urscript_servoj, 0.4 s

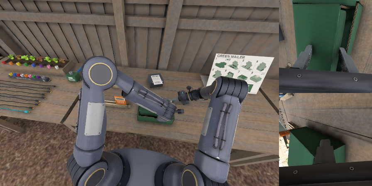R joints 2 57 -27 78 57 76 -50, 540 -162 51, -1 82 -57, 0 -57 -82, 0. L joints -30 47 25 111 -79 54 19, 408 -76 106, 49 1 -87, -87 -1 -49, 55. Torso joints 492. Base. Head 8 50. Camera 50 9 702, 63 9 -77, 14 -99 0
servoj([0.0406, 0.9974, -0.4659, 1.3635, 0.9955, 1.3327, -0.8669]) # right
rq_move(255) # right
servoj([-0.5277, 0.8286, 0.4394, 1.9372, -1.3869, 0.9437, 0.3362]) # left
rq_move(126) # left
set_torso([0.492])
set_base([0.000, 0.000, 0.0000])
set_head([0.1382, 0.8729])

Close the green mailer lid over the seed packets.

rq_move(254) # right
servoj([-0.3859, 0.8612, 0.5508, 1.7923, -1.0644, 1.0075, -0.0193]) # left
rq_move(65) # left
set_head([0.1369, 0.8735])
